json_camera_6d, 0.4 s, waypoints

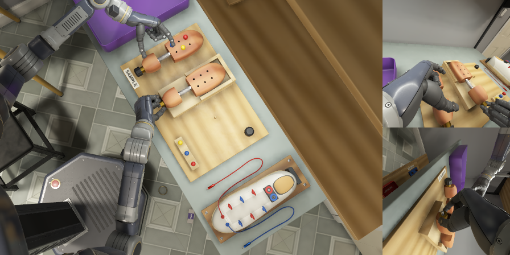R -105 -76 1290, 59 -28 76, -56 -82 14, 8, tips 16 29 125, 16 60 126, 7 44 64, -10 42 57, -22 42 52. L -107 -257 1255, 32 83 45, -92 39 -7, 59, tips 15 3 124, 15 -97 125, 6 -44 74, -10 -40 66, -21 -39 60. Base. Camera 1329, 1 -16 -99
{"right": {"position": [-0.105, -0.076, 1.290], "rotation": [-0.578, 0.505, 0.641, -0.562, -0.816, 0.137], "gripper": 0.008, "thumb": [0.016, 0.029, 0.125], "index": [0.016, 0.060, 0.126], "middle": [0.007, 0.044, 0.064], "ring": [-0.010, 0.042, 0.057], "little": [-0.022, 0.042, 0.052]}, "left": {"position": [-0.107, -0.257, 1.255], "rotation": [0.236, 0.388, -0.891, -0.918, 0.390, -0.073], "gripper": 0.059, "thumb": [0.015, 0.003, 0.124], "index": [0.015, -0.097, 0.125], "middle": [0.006, -0.044, 0.074], "ring": [-0.010, -0.040, 0.066], "little": [-0.021, -0.039, 0.060]}, "base": [0.000, 0.000, 0.000]}

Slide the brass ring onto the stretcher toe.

{"right": {"position": [-0.105, -0.077, 1.291], "rotation": [-0.577, 0.505, 0.641, -0.562, -0.816, 0.137], "gripper": 0.064, "thumb": [0.015, -0.005, 0.125], "index": [0.022, 0.099, 0.126], "middle": [0.004, 0.083, 0.123], "ring": [-0.010, 0.041, 0.063], "little": [-0.021, 0.040, 0.055]}, "left": {"position": [-0.107, -0.257, 1.255], "rotation": [0.236, 0.388, -0.891, -0.918, 0.390, -0.073], "gripper": 0.059, "thumb": [0.015, 0.003, 0.124], "index": [0.016, -0.097, 0.125], "middle": [0.006, -0.044, 0.074], "ring": [-0.010, -0.040, 0.066], "little": [-0.021, -0.039, 0.060]}, "base": [0.000, 0.000, 0.000]}
